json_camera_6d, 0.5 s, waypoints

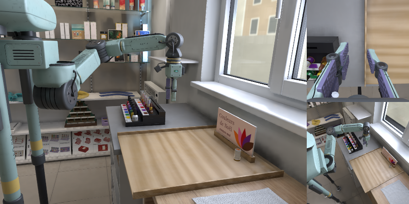R 85 -26 1028, -2 97 26, 21 25 -94, 35. Base. Camera 402, 2 -97 -25
{"arm": {"position": [0.085, -0.026, 1.028], "rotation": [0.977, -0.030, 0.210, 0.211, 0.255, -0.944], "gripper": 0.035}, "base": [0.000, 0.000, 0.000]}

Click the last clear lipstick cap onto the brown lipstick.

{"arm": {"position": [0.207, 0.004, 0.870], "rotation": [0.977, -0.035, 0.209, 0.211, 0.251, -0.945], "gripper": 0.035}, "base": [0.000, 0.000, 0.000]}
